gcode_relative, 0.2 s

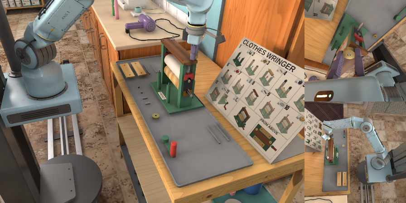R 600 -233 250, 0 0 -100, -68 -73 0, 28. Base. Camera 176 -967 644, 28 76 -58, 94 -34 1

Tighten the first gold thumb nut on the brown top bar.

G91 G1 X0.0 Y0.0 Z0.0 A0.0 B0.0 C0.0 S19.9
